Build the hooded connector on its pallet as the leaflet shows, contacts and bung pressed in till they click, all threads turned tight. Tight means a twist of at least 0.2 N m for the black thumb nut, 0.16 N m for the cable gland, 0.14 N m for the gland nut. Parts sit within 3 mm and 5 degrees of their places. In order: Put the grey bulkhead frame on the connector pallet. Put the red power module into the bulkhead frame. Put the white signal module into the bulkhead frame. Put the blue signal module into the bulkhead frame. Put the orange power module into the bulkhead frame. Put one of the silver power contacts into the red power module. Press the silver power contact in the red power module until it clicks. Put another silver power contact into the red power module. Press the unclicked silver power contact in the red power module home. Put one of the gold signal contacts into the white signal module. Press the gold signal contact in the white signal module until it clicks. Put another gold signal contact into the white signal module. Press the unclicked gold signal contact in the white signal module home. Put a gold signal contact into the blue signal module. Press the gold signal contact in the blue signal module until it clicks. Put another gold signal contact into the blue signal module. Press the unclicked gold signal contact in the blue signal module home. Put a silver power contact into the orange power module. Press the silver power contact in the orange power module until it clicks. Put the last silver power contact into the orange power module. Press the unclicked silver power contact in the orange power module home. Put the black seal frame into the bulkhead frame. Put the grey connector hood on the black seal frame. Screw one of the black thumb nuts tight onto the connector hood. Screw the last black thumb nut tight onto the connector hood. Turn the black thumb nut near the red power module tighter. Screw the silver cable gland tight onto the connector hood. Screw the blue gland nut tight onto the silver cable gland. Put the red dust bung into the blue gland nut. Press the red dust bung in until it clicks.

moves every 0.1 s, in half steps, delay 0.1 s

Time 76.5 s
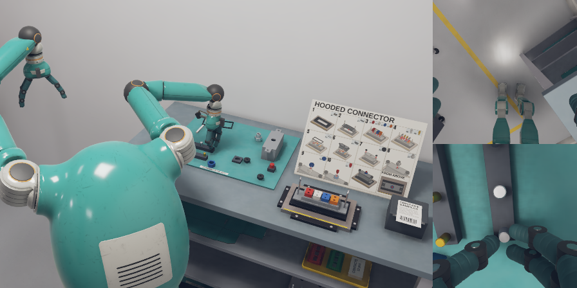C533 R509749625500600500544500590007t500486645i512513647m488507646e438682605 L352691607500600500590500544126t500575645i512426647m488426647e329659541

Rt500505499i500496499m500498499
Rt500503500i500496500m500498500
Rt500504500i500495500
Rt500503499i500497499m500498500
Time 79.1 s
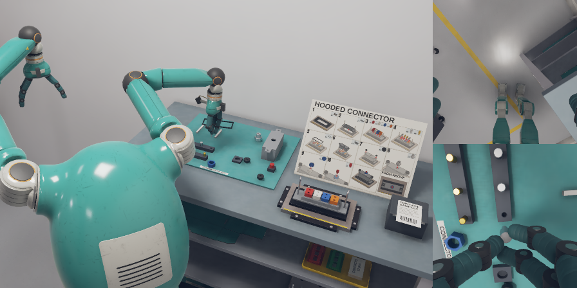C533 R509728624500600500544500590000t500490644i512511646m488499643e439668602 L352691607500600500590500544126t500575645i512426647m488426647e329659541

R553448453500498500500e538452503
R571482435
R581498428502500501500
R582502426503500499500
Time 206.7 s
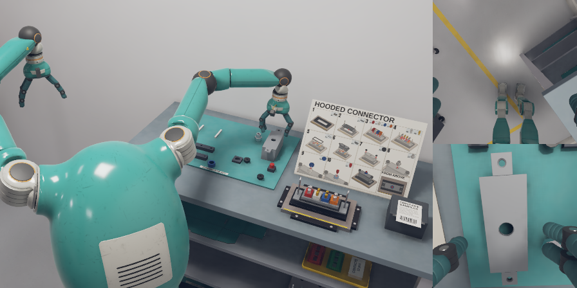C533 R572731627500600500408500538076t500453646i512546647m488546647e499674613 L352691607500600500590500544126t500575645i512426647m488426647e329658540

R500548504
R500552504
R499544502
R499530502
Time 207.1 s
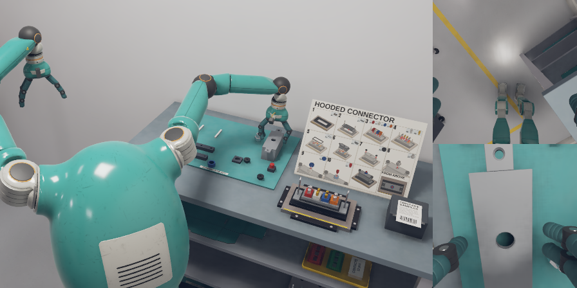C533 R572742628500600500408500538076t500453646i512546647m488546647e499678614 L352691607500600500590500544126t500575645i512426647m488426647e329658540

R500514500
R500504500
hold
Rt500504500i500496500m500496500
Rt500505500i500495500m500495500
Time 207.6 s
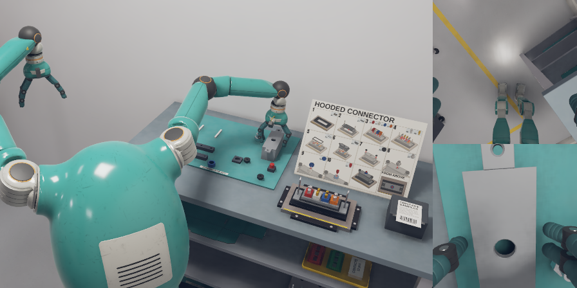C533 R572744628500600500408500538076t500453646i512546647m488546647e499680614 L352691607500600500590500544126t500575645i512426647m488426647e329658540

Ri500495500
Rt500504500i500495500m500495500
Rt500504500i500495500m500495500
Rt500505500i500495500m500495500
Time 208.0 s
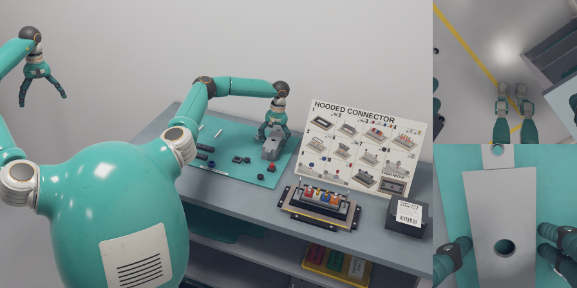C533 R572744628500600500408500538065t500459646i512540647m488540647e499680614 L352691607500600500590500544126t500575645i512426647m488426647e329658540

Rt500505500i500495500m500495500
Rt500505500i500495500m500495500
Rt500505500i500495500m500495500
Rt500501500i500499500m500499500
Rt500511498i500492499m500492499
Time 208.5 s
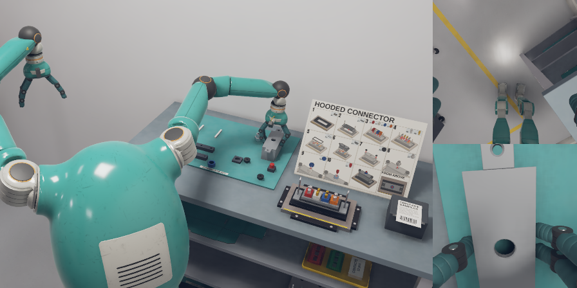C533 R572744628500600500408500538054t500464646i512535647m488535647e499680614 L352691607500600500590500544126t500575645i512426647m488426647e329658540

Rt500522494i500484496m500484496
Rt500529491i500478495m500478495
Ri500479495m500479495
Rt500529491i500478495m500477495
Rt500528491
hold
R500498500
R500494500
R500486500
R500478500
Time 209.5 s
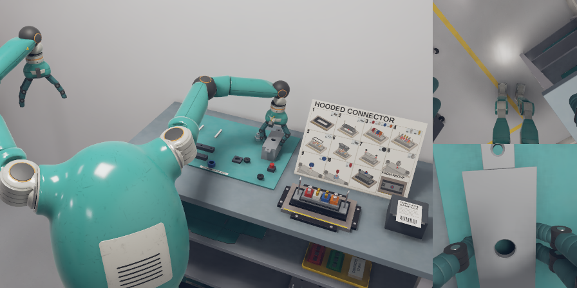C533 R572744628500600500408500538051t500466645i512533647m488534647e499680614 L352691607500600500590500544126t500575645i512426647m488426647e329658540

R501472498
R501468498
R500470500
R500480500
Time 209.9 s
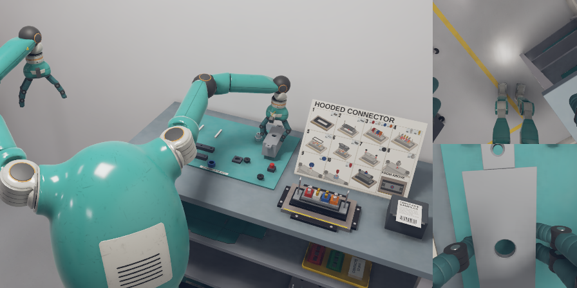C533 R572738628500600500408500538051t500466645i512534647m488534647e499678614 L352691607500600500590500544126t500575645i512426647m488426647e329658540

hold
hold
hold
R500482500
R500460500
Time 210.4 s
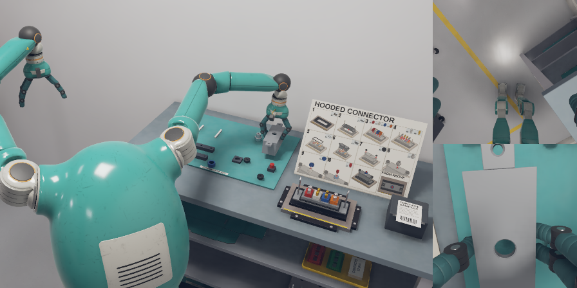C533 R572737628500600500408500538051t500466645i512534647m488534647e499676613 L352691607500600500590500544126t500575645i512426647m488426647e329658540

R498436499
R499420497
R500406496500498500500
R500402489500494500500
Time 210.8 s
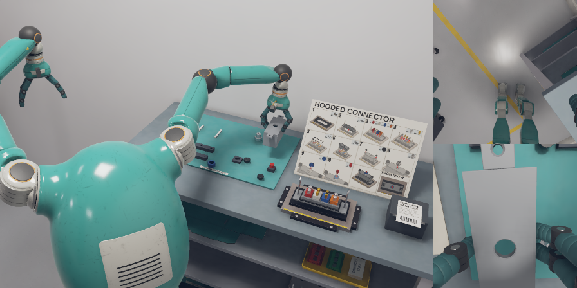C533 R572725628500600500408500538051t500466645i512534647m488534647e500672612 L352691607500600500590500544126t500575645i512426647m488426647e329658540

R502424464500484500500
R506454435499472502500
R506480420499466502500
R505494417500464500500
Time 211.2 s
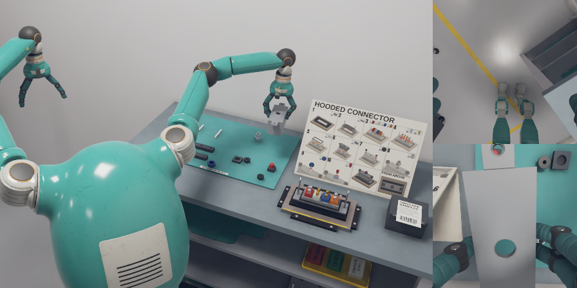C533 R573708618500600500403500524051t500466645i512534647m488534647e501662608 L352691607500600500590500544126t500575645i512426647m488426647e329658540

R504498419500464500500
R505498417500464500500
R506498415500464500500
R507498418498462499500
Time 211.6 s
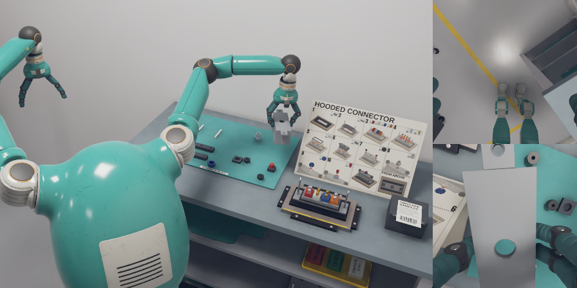C533 R574708600500600501400500498051t500466645i512534647m488534647e501658606 L352691607500600500590500544126t500575645i512426647m488426647e329658540

R514498421497462501500
R523500427499464502500
R533500434500464500500
R540498437500464500500
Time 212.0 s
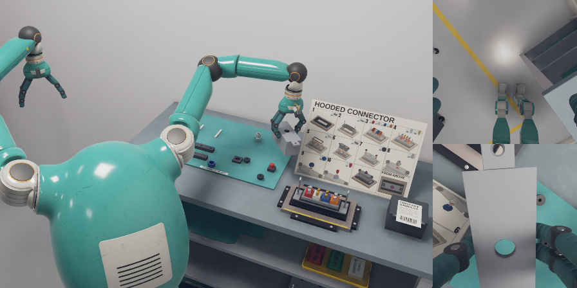C533 R577708585499600500404499474051t500466645i512534647m488534647e506656604 L352691607500600500590500544126t500575645i512426647m488426647e329658540

R542498438500462500500
R542498438500462500500
R543498440500464500500
R544498438500464500500
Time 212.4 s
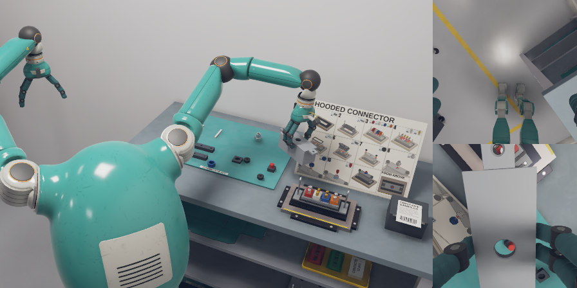C533 R587708570499600500416499445051t500466645i512534647m488534647e519653595 L352691607500600500590500544126t500575645i512426647m488426647e329658540

R544500438500464500500
R544500438500464500500
R543498440501464498500
R541500439501464498500
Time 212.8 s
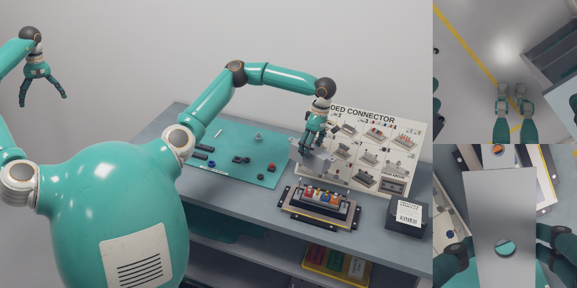C533 R595708558499600500432499427051t500466645i512534647m488534647e528654589 L352691607500600500590500544126t500575645i512426647m488426647e329658540

R541506439500464500500
R540516443500466500500
R528542460500476500500
R513568480500488500500
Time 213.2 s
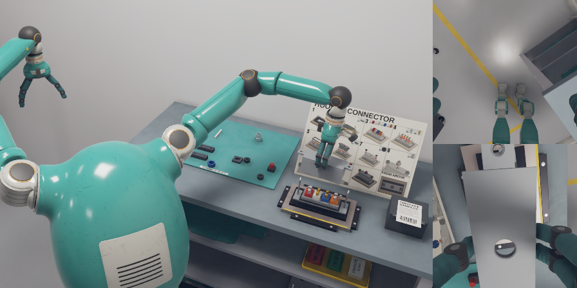C533 R605711544499600500455499411051t500466645i512534647m488534647e541660579 L352691607500600500590500544126t500575645i512426647m488426647e329658540

R503572493
R498558499
R497540501
R499526502
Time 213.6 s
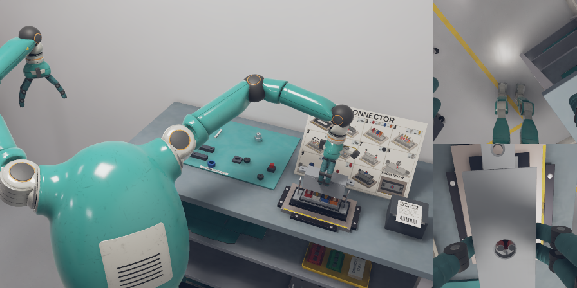C533 R606726543499600500458499409051t500466645i512534647m488534647e542661578 L352691607500600500590500544126t500575645i512426647m488426647e329658540

R500512500
hold
hold
R500498500500498500500
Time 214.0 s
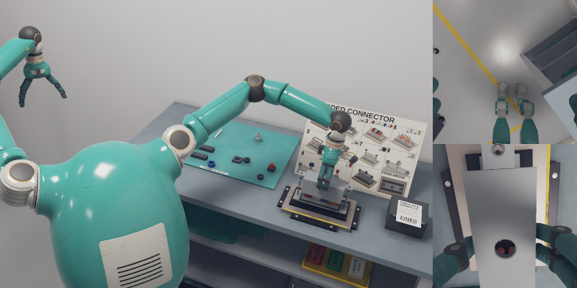C533 R606728543499600500458499409051t500466645i512534647m488534647e542661578 L352691607500600500590500544126t500575645i512426647m488426647e329658540

hold
hold
hold
R498502499499500497500
R498506499
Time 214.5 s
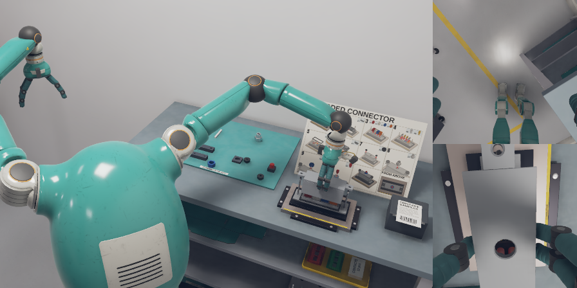C533 R606728543499600500459499409051t500466645i512534647m488534647e542662578 L352691607500600500590500544126t500575645i512426647m488426647e329658540

R499506502
R499506502
R500508500
R500506500
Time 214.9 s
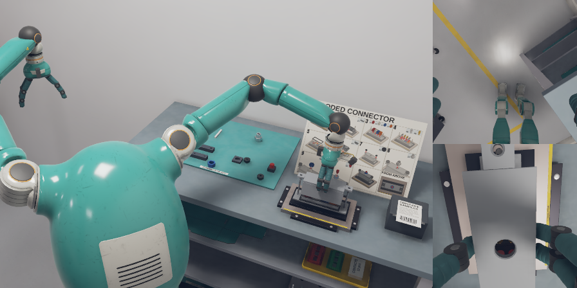C533 R606731543500600499459499409051t500466645i512534647m488534647e542661579 L352691607500600500590500544126t500575645i512426647m488426647e329658540

R500506500
R500506500
R498508499
R498508499
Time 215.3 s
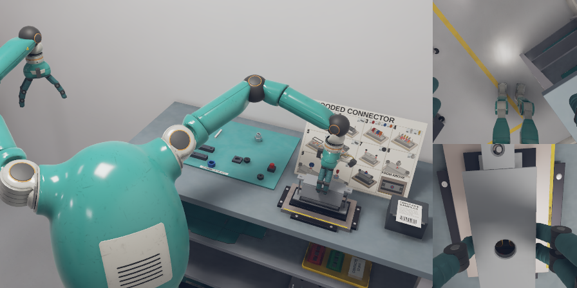C533 R606732543500600499459499409051t500466645i512534647m488534647e542662579 L352691607500600500590500544126t500575645i512426647m488426647e329658540

R500508500
R500508500
R500508500
R500506500
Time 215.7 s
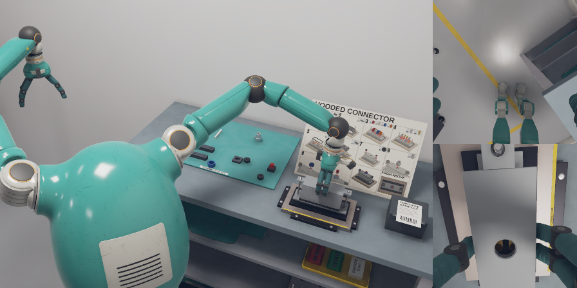C533 R606735543500600499459499409051t500466645i512534647m488534647e542662578 L352691607500600500590500544126t500575645i512426647m488426647e329658540

R500506500
R498504499
R497504501
hold
